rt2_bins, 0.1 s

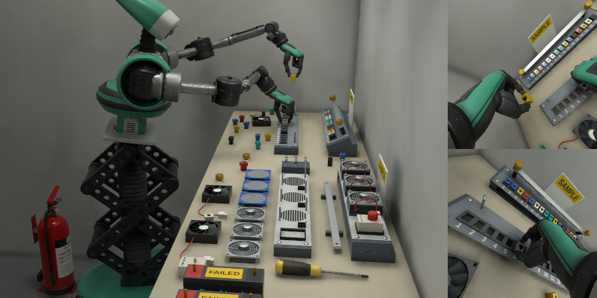R 604 100 909, 4 0 -100, 98 -21 4, 8, tips 14 31 124, 16 62 125, 7 45 63, -10 43 56, -22 42 51. L 666 245 1074, 1 0 -100, -91 40 -1, 9, tips 16 -30 124, 16 -62 125, 7 -45 63, -10 -43 56, -22 -42 51. Base. Camera 157 -2105 1509, 8 95 -31, 100 -9 -1

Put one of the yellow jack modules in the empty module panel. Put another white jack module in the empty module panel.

0 129 128 132 128 128 128 231 128 128 128 128 128 128 128 128 128 128 128 128 128 128 128 128 128 128 128 128 128 255 128 128 128 128 128 128 128 128 128 128 128 128 128 128 128 128 128 128
